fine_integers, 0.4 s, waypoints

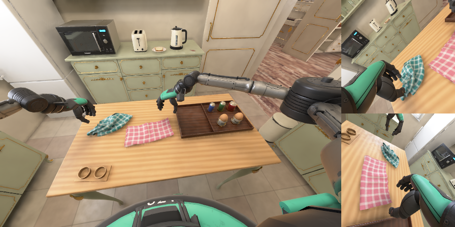R 514 -56 132, -1 0 -100, 47 88 -1, 63, tips 14 8 124, 21 86 125, 4 85 125, -13 86 122, -28 88 109. L 493 319 153, -1 0 -100, -97 22 1, 29, tips 15 -25 124, 21 -68 125, 4 -69 125, -12 -68 121, -28 -70 109. Base. Head -8 46. Camera 90 -11 565, 67 -10 -74, -14 -99 0
51418,-5581,13160,-7546,-30374,67,6258,1450,789,12422,2127,8550,12523,410,8543,12512,-1252,8582,12166,-2773,8810,10893,49277,31891,15288,19526,-24518,-19,2850,1540,-2477,12417,2077,-6785,12497,376,-6869,12507,-1243,-6840,12134,-2753,-7050,10891,0,0,0,-1397,8041

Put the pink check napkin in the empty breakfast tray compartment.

49688,2294,8902,-987,-31314,70,6364,1451,724,12420,2126,8607,12522,410,8618,12513,-1250,8640,12165,-2765,8816,10890,49289,31895,15299,19525,-24515,-17,2839,1523,-2432,12416,2079,-6780,12499,391,-6904,12498,-1262,-6834,12151,-2801,-7015,10941,-9,8,-1,-1398,8039
